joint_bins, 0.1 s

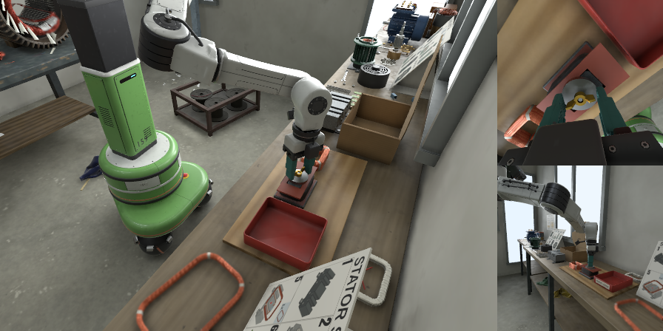R joints 65 81 -111 102 76 -72 77, 816 -187 92, 0 0 -100, -58 -82 0, 48. Torso joints 479. Base. Camera 968 -796 636, -34 67 -65, 89 47 1

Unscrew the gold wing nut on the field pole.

129 124 131 127 125 124 167 21 128 128 128 128
